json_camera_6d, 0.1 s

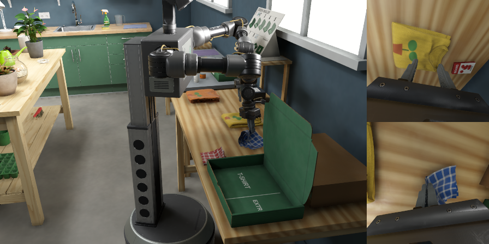R 358 41 1809, 18 93 32, 55 18 -82, 3. L 360 -135 2012, 10 95 29, 99 -13 10, 50. Base. Camera 1658, -2 -91 -41
{"right": {"position": [0.358, 0.041, 1.809], "rotation": [0.817, -0.319, 0.480, 0.548, 0.176, -0.818], "gripper": 0.003}, "left": {"position": [0.360, -0.135, 2.012], "rotation": [-0.138, -0.274, 0.952, 0.986, -0.133, 0.104], "gripper": 0.050}, "base": [0.000, 0.000, 0.000]}

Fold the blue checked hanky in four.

{"right": {"position": [0.359, 0.045, 1.825], "rotation": [0.790, -0.262, 0.554, 0.601, 0.156, -0.784], "gripper": 0.000}, "left": {"position": [0.360, -0.135, 2.012], "rotation": [-0.137, -0.273, 0.952, 0.986, -0.133, 0.104], "gripper": 0.050}, "base": [0.000, 0.000, 0.000]}
